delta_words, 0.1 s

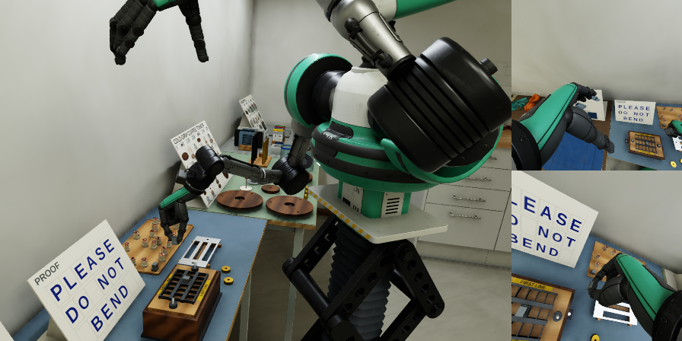R -181 478 889, 9 98 -19, -92 16 35, 3, tips 15 34 124, 16 59 126, 7 45 63, -10 42 56, -22 41 52. L -135 16 582, -12 94 33, 94 0 34, 96, tips 15 12 123, 21 -106 124, 4 -106 125, -13 -107 122, -28 -104 102. Base. Camera 611, 2 31 95, 100 -6 0

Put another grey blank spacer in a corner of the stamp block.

R right 38 up 3 near 41 tipnear 4 ccw 6 tipright 1 close 3t501513496i502487496m500500499r500500500l500500500 L right 0 B500500500
